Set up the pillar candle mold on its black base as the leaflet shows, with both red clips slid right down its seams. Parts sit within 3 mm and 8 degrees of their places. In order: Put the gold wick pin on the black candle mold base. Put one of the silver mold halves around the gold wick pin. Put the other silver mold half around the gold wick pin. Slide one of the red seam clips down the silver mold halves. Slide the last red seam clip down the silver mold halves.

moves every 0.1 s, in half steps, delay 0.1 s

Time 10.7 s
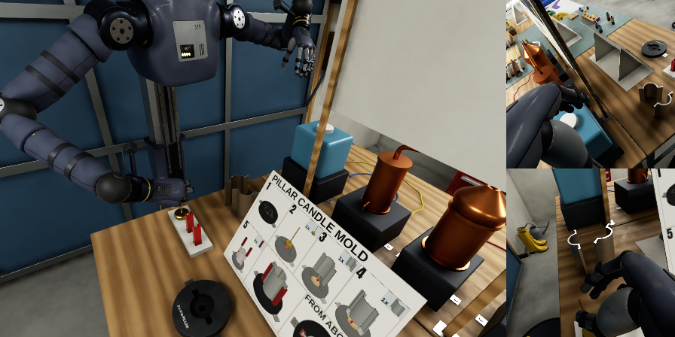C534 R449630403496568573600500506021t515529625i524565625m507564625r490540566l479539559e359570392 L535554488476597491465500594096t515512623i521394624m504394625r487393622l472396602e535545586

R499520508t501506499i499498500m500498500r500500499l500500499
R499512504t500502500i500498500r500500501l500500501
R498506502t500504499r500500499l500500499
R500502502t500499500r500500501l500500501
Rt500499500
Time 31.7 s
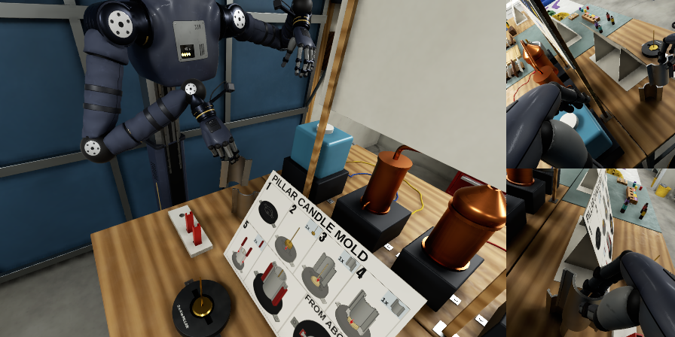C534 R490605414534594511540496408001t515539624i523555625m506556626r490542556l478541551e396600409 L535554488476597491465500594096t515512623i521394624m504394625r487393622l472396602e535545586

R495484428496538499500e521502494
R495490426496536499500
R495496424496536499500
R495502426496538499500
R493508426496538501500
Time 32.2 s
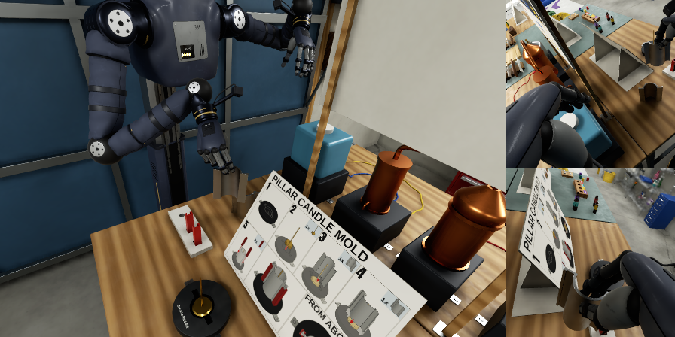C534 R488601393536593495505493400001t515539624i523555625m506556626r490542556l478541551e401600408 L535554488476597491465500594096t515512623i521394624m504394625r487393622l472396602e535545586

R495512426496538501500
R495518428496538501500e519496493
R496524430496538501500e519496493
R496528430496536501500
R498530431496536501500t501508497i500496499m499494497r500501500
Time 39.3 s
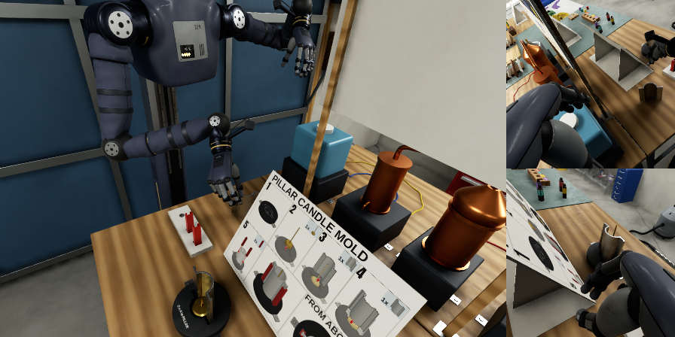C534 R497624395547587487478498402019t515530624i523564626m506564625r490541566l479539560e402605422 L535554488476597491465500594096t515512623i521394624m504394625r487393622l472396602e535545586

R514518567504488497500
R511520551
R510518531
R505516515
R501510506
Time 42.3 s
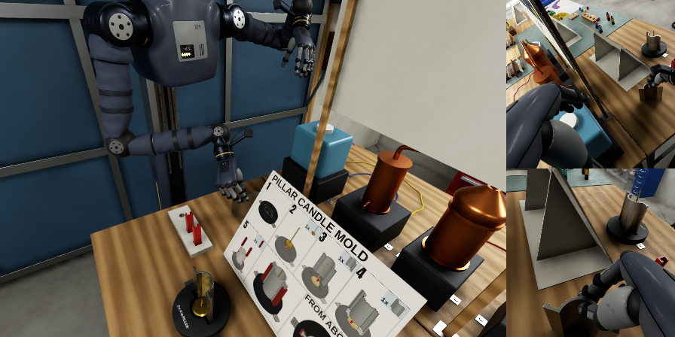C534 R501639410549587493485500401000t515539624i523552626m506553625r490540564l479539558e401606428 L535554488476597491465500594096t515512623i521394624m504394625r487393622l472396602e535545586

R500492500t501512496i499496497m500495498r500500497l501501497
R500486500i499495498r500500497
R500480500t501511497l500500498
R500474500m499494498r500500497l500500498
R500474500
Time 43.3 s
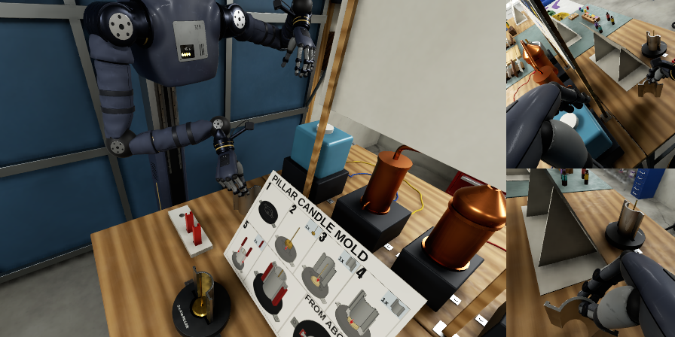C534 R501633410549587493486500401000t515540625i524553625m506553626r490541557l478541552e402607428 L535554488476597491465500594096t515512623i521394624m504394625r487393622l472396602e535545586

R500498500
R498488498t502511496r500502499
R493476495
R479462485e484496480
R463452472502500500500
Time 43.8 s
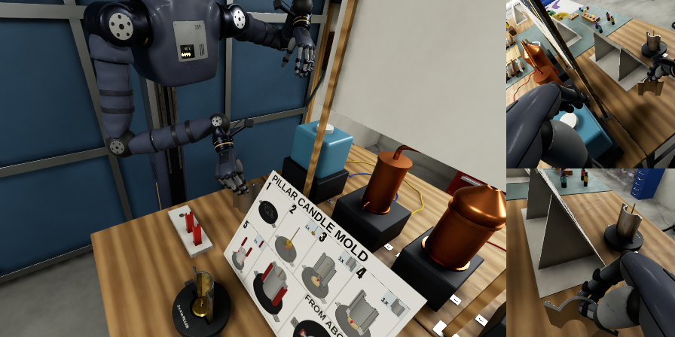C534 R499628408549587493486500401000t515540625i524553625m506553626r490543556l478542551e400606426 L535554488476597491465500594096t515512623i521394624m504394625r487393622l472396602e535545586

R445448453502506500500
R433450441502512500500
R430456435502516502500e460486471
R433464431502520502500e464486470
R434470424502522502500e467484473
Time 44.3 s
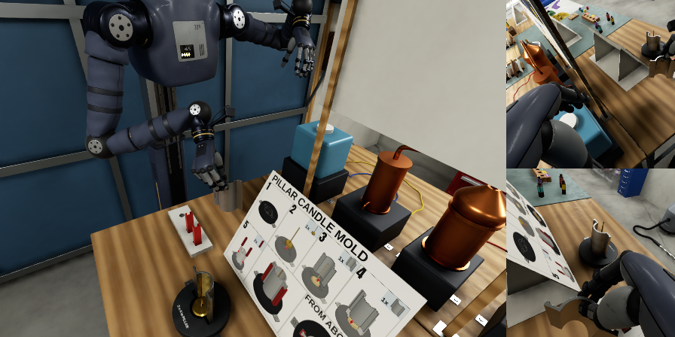C534 R483616394548587490476502403000t515540625i524553625m506553626r490543556l478542551e391604420 L535554488476597491465500594096t515512623i521394624m504394625r487393622l472396602e535545586

R435476420503524504500e467484475
R438482415502524502500e471482475
R442486413502522502500e473484476
R445490410502522502500e480484477
R449494409502524502500e486484476
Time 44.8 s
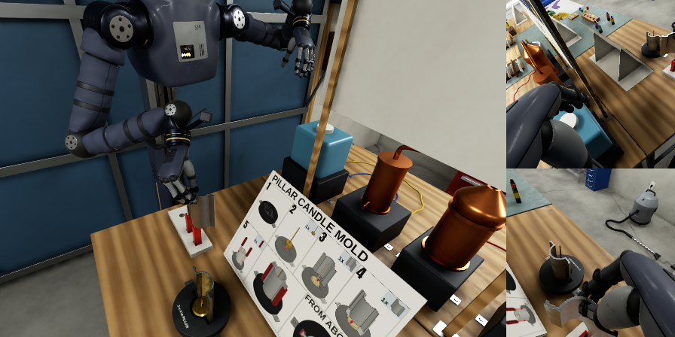C534 R466611371544588482456504410000t515540625i524553625m506553626r490543556l478542551e382599413 L535554488476597491465500594096t515512623i521394624m504394625r487393622l472396602e535545586

R455500406502524502500e493486475
R460504403502522502500e502488475
R468510400502522502500e512490474
R476516399502522500500e521490470
R486524401504524499500e533492470
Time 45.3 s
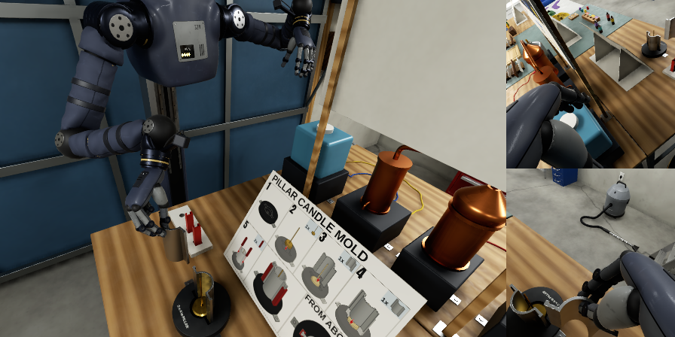C534 R455613344538589476438506422000t515540625i524553625m506553626r490543556l478542551e381595407 L535554488476597491465500594096t515512623i521394624m504394625r487393622l472396602e535545586

R497530405502524502500
R516538420502520502500
R534546439502518500500
R549548467502518500500i499496499m500494497
R559546491500516500500
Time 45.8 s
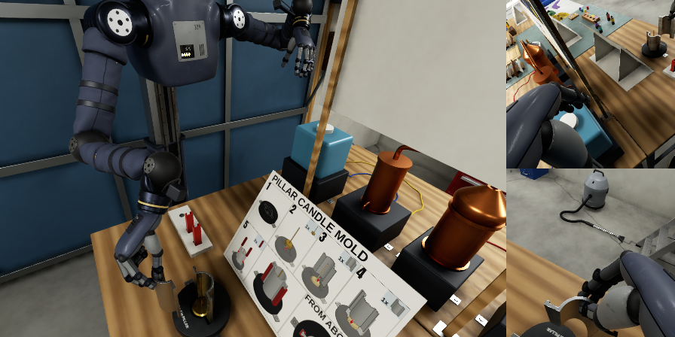C534 R459625322533590472423509437000t515540625i524553626m506553626r490543556l478542551e400594399 L535554487476597491465500594096t515512623i521394624m504394625r487393622l472396602e535545586

R559538512500512500500
R549530522500508500500
R532518521
R519510513
R509504506
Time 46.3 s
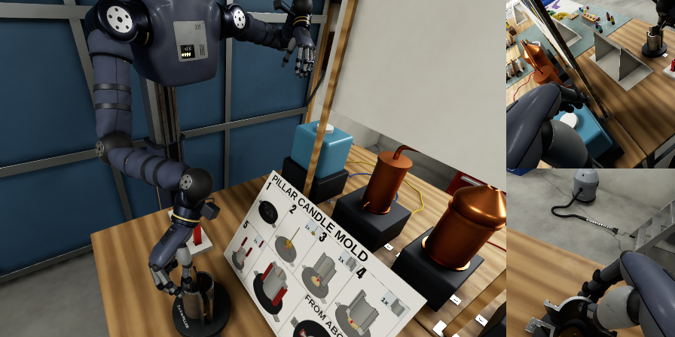C534 R471632325531590470419509442000t515540625i524553626m507553626r490543556l478542551e411596401 L535554488476597491465500594096t515512623i521394624m504394625r487393622l472396602e535545586

hold
hold
hold
R500500502498500498500e493500495
R503502504498498498500
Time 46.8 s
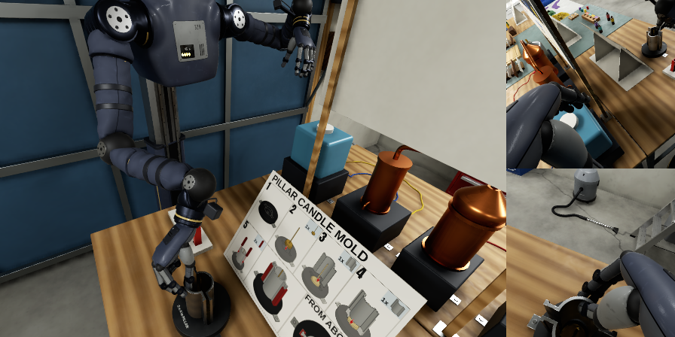C534 R471632325531590470419509442000t515540625i524553626m507553626r490543556l478542551e412596401 L535554488476597491465500594096t515512623i521394624m504394625r487393622l472396602e535545586

R505502505498498498500
R505502507498498498500
R503502506498498498500
hold
R500502502
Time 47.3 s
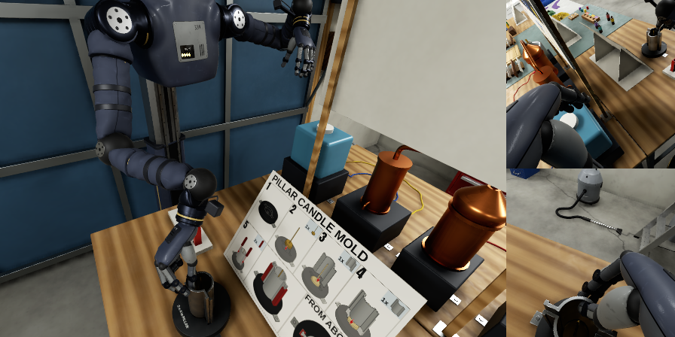C534 R472633327533589468420508441000t515540625i524553626m507553626r490543556l478542551e410597402 L535554488476597491465500594096t515512623i521394624m504394625r487393622l472396602e535545586

R500506500
R500508500
R500508500
R500510502
R500510502
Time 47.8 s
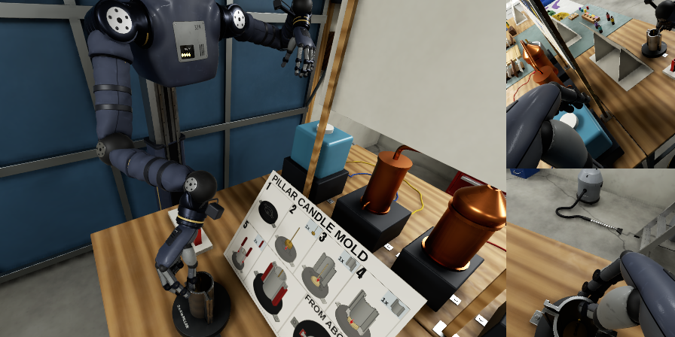C534 R472635327533589468420508441000t515540625i524553626m507553626r490543556l478542551e410597402 L535554487476597491465500594096t515512623i521394624m504394625r487393622l472396602e535545586

R500508500
R498508500
hold
hold
hold
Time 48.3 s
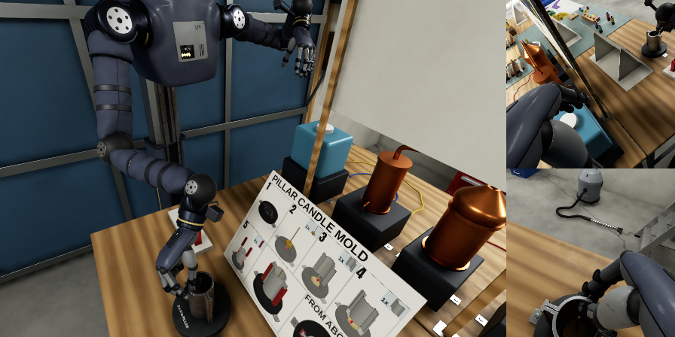C534 R472637327533589468420508441000t516539625i524553626m507552626r490543556l478542551e410597403 L535554488476597491465500594096t515512623i521394624m504394625r487393622l472396602e535545586

hold
Rt500506498i500498499m499497498
R500502498t499500500i500500501m500499500
Rt500499500i500502500m500502500
Rt500497500i500503500m500503500
Rt500497500i500504500m500504500
Rt500494500i500508500m500507500r500499502l500499501
Ri500506500r500496503l501497503
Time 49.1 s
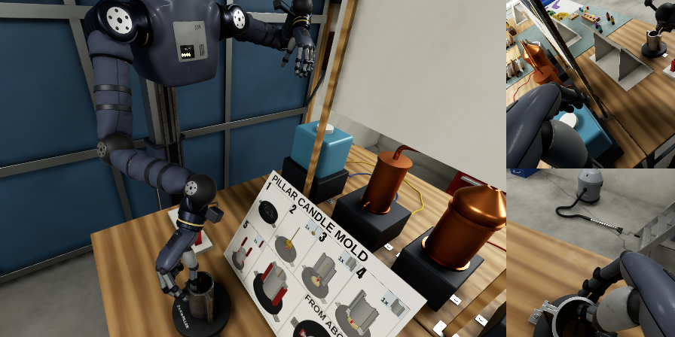C534 R472637326533589468420508441008t515535625i524558626m507557626r490543556l478541551e410597403 L535554488476597491465500594096t515512623i521394624m504394625r487393622l472396602e535545586

Rt500498500r500499505l501498505
Ri500501500r500499504
Rr500501505
Rr500499505l500501503
R498500500
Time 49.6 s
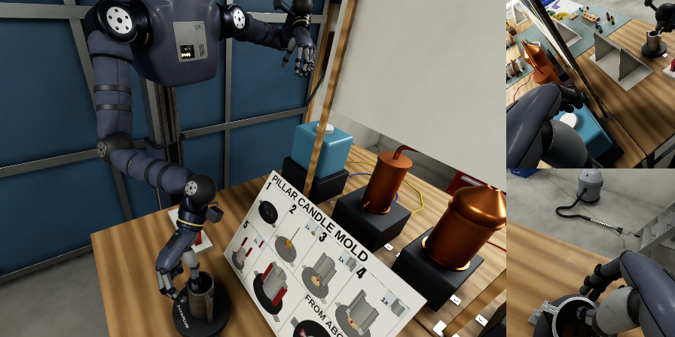C534 R472637327533589468420508441014t515533625i524561626m507561625r490541562l479539556e410597403 L535554488476597491465500594096t515512623i521394624m504394625r487393622l472396602e535545586

R498500498r500500502l500500502
R498500498r500500501l500500501
hold
Rl500500501
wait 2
R500490500l501499501
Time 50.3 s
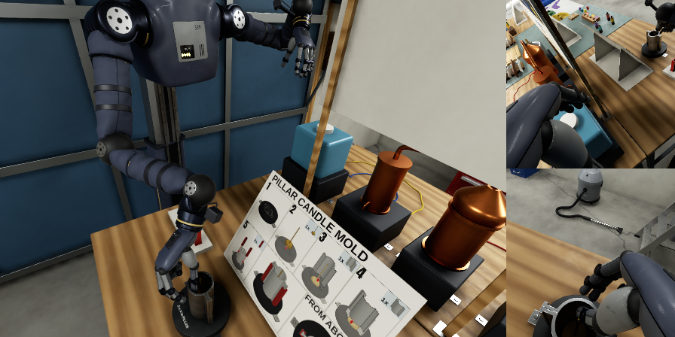C534 R472637326533589468420508441014t515533625i524561626m507561625r490540566l478540559e410597403 L535554488476597491465500594096t515512623i521394624m504394625r487393622l472396602e535545586

R498478500
R498464500
R500454500
R502452500
R502456500
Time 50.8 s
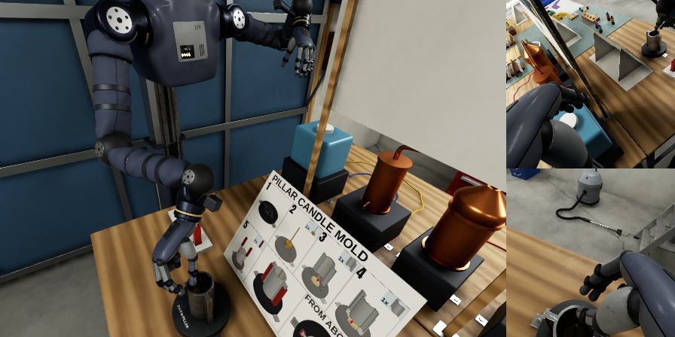C534 R472627326533589468420508441014t515533625i524561626m507561625r490540566l479539560e410596401 L535554488476597491465500594096t515512623i521394624m504394625r487393622l472396602e535545586

R500468500
R500480500
hold
hold
hold
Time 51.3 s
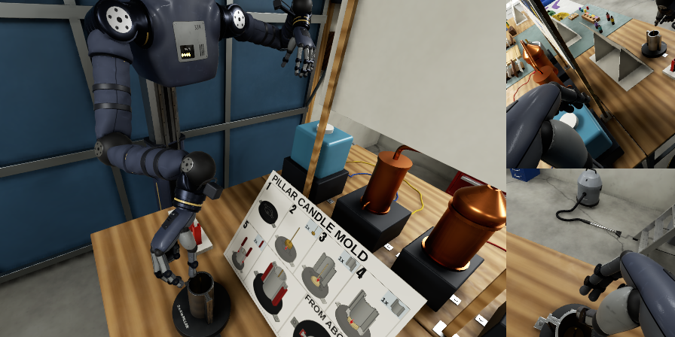C534 R472623326533589468420508441014t515533625i524561626m507561625r490540566l479539560e411596400 L535554488476597491465500594096t515512623i521394624m504394625r487393622l472396602e535545586

Rt500499500i500502500m499499499
Rt499490501i499513502m499493494
Rt499474502i498529502m498482476
Rt500462499i496536499m499485461
Rt501465497i493530496m500493461
Rm501498476
Ri495507498
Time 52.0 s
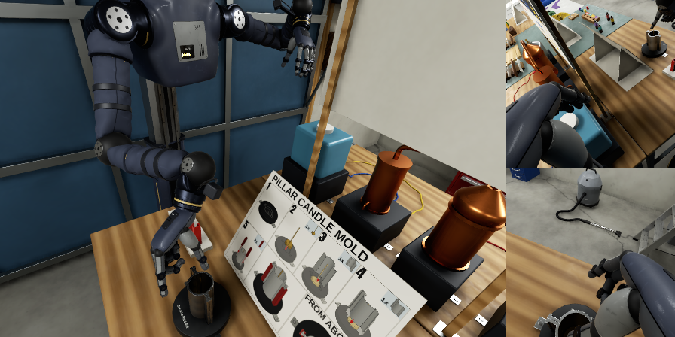C534 R472623326533589468420508441059t515497625i520599626m505543586r490540566l479539560e411596400 L535554488476597491465500594096t515512623i521394624m504394625r487393622l472396602e535545586

Rt500497499i498502499m501500495
hold
R498496502500498500500t500512501i500493501e491496495
R494490509500496502500t500517501i500488501
R488484514500490502500t500515501i500489500
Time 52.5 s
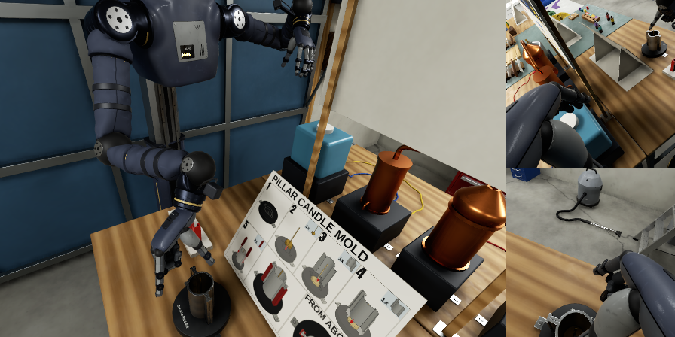C534 R472622327533589469420508440062t516494624i515599626m506544575r490540566l479539560e409595400 L535554488476597491465500594096t515512623i521394624m504394625r487393622l472396602e535545586

R487484519503480504500t500513500
R487484519505472505500t500514500i500492499
R487484519505468505500t500514500i500488500
R487484519505464507500t500511500i500487500
R489486518505462507500t500502500i500488500
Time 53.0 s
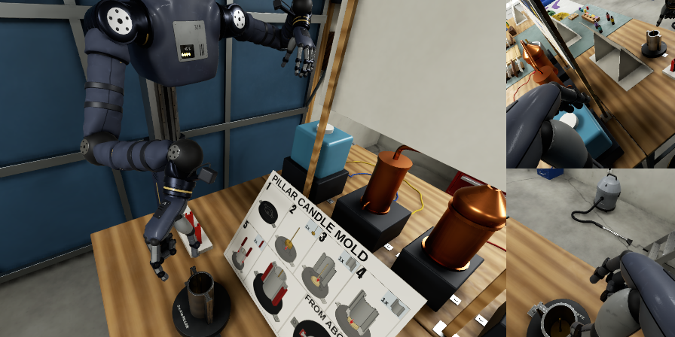C534 R468618332535591479436507424031t515517624i515582625m506544574r490540566l479539560e398594399 L535554488476597491465500594096t515512623i521394624m504394625r487393622l472396602e535545586

R489486520505464507500t500501500i500495500
R488488522503464508500t500501500i500496500e451482486
R488488522503464508500t500499500i500499500
R490490522503464508500t500504499i500494499m500500499r500500499l500500499
R490490522501464508500t500502500i500499500m499500500r499500500
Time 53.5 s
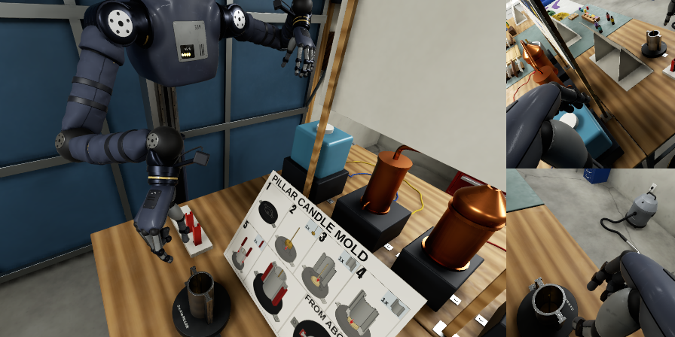C534 R465614339532594495465507406024t515519624i515573625m506544574r490540566l479539560e386590396 L535554488476597491465500594096t515512623i521394624m504394625r487393622l472396602e535545586

R490490522501464508500t500504500i500497500m500500499r500500499
R490492524501462508500t499500500i500502500m500500501r500500501
R492494526499462508500
R492496526499464508500l500500501
R492496526499464508500
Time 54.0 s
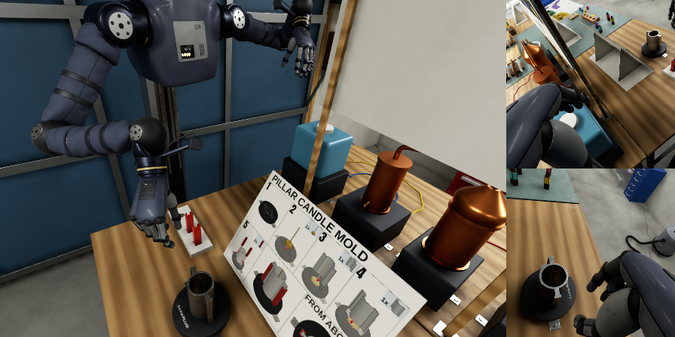C534 R463612345526597504496505400021t515522624i516572625m506544574r490540566l479539559e377585394 L535554488476597491465500594096t515512623i521394624m504394625r487393622l472396602e535545586

R492496526499464508500
R493498528499464508500
R493498528497464509500e467468488
R495500527497464507500
R495502527497464507500
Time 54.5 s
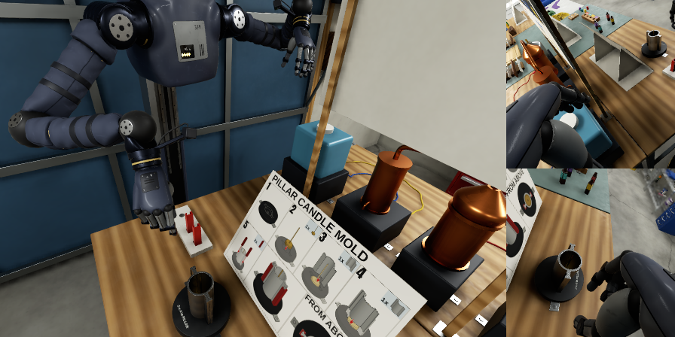C534 R460612353515598510530505405022t515521624i516572625m506544575r490540567l478539560e368578392 L535554488476597491465500594096t515512623i521394624m504394625r487393622l472396602e535545586

R495504527495464507500
R495504529495464507500
R497504529495464507500
R497506529495464505500
R497508529495464505500
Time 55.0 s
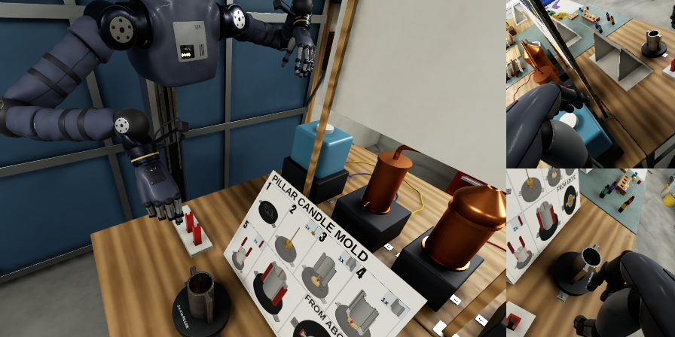C534 R459613361504600508563504422022t515521624i516572625m506544575r490540567l478539560e361569390 L535554488476597491465500594096t515512623i521394624m504394625r487393622l472396602e535545586

R497510527495464505500
R497510527495464505500
R497510529492464503500
R499510529492464503500
R499512529492464503500
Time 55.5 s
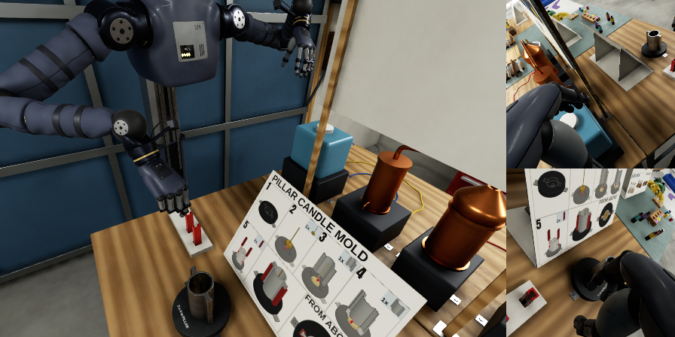C534 R458615368498600503584503445022t515521624i516572625m506544575r490540567l478539560e358564388 L535554488476597491465500594096t515512623i521394624m504394625r487393622l472396602e535545586

R499514527492464501500
R501514526492464501500
R501514526492464501500
R501516526492464501500
R501516526492464499500
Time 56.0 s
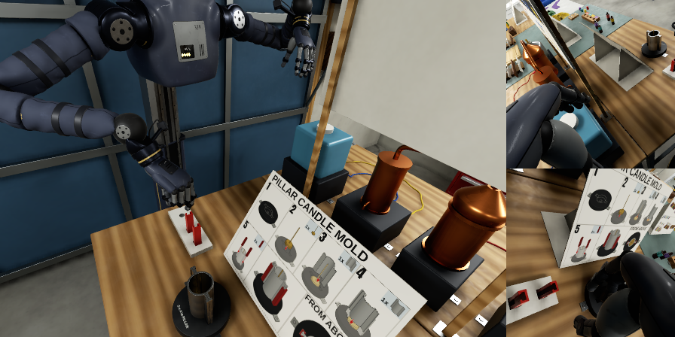C534 R457619376496600492598502480022t515521624i516572625m506544575r490540567l478539560e356558386 L535554488476597491465500594096t515512623i521394624m504394625r487393622l472396602e535545586

R500516524494464499500
R500518524494462499500
R500518524491462497500
R500518524491464497500
R502518522493464497500
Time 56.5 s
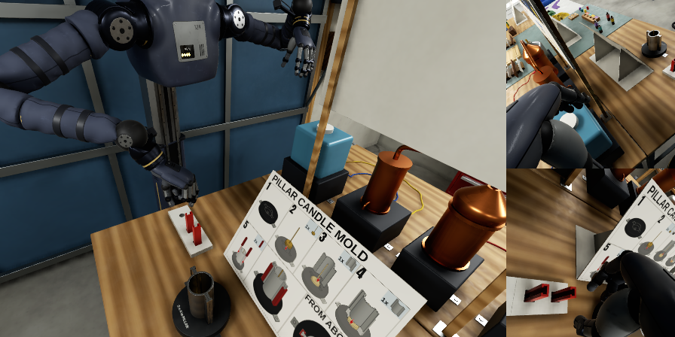C534 R458624382500599485599501512022t515521624i516572625m506544575r490540567l478539560e357556384 L535554488476597491465500594096t515512623i521394624m504394625r487393622l472396602e535545586

R502520522493464497500
R502522520493466497500
R502522520493466495500
R501520518495470495500
R501520516495474497500
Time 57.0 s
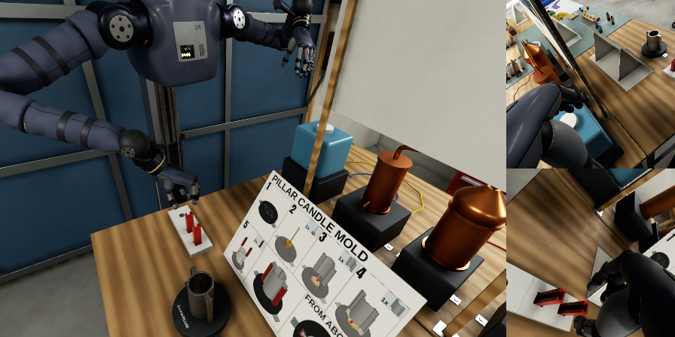C534 R459629388510597479590500544022t515521624i516572625m506544575r490540567l478539560e358556383 L535554488476597491465500594096t515512623i521394624m504394625r487393622l472396602e535545586

R502520514498482498500
R502520510498490498500
R501514504
R500506502500498500500
hold
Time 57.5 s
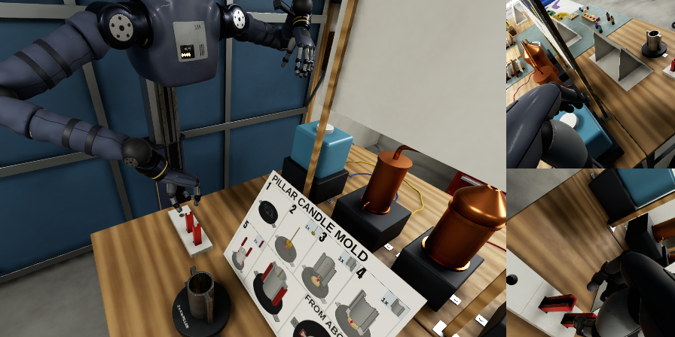C534 R459634391515596478582500557022t515521624i516572625m506544575r490540567l478539560e360559383 L535554488476597491465500594096t515512623i521394624m504394625r487393622l472396602e535545586

hold
R500508500
R500518500
R500528500
R500534500500502500500
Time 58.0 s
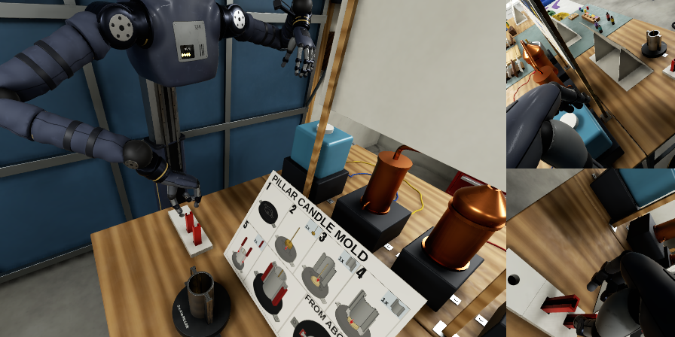C534 R459636391515597479582500557022t515521624i516572625m506544575r490540567l478539560e360560384 L535554488476597491465500594096t515512623i521394624m504394625r487393622l472396602e535545586

R500532500
R498524502t500502500i499498500
R498516500t501503500i500498500m500500499r500500499l500500499
R500510500t500502500
R502506500t500502500i500498500
